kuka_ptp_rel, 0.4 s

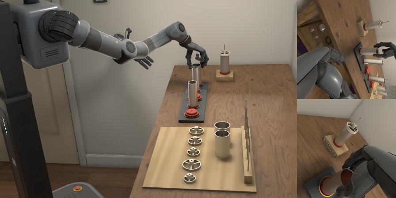R joints 52 11 -24 47 3 -68 49, 767 -192 122, -4 -3 -100, 93 -38 -2, 42, tips 16 15 124, 26 72 125, 6 74 124, -14 43 56. L joints 42 34 -49 39 -43 67 -161, 632 95 137, -33 -94 3, -68 26 68, 96, tips 17 13 122, 29 -106 123, 6 -107 125, -18 -107 121. Torso joints 680. Base. Camera -513 -1656 821, 50 76 -41, 81 -58 -8

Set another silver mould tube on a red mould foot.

R: PTP_REL {A1 -1.69, A2 1.96, A3 2.49, A4 8.34, A5 -0.73, A6 -7.28, A7 -0.48}
R: GRIP(56.2)
R: SET_thumb({thumb_x 0.0, thumb_y -8.0, thumb_z 0.1})
R: SET_index({index_x 1.2, index_y 11.3, index_z 0.3})
R: SET_middle({middle_x 0.0, middle_y 9.3, middle_z 0.3})
R: SET_ring({ring_x -0.2, ring_y -0.6, ring_z 4.0})
L: PTP_REL {A1 -0.05, A2 0.07, A3 0.01, A4 0.22, A5 -0.05, A6 -0.11, A7 0.09}
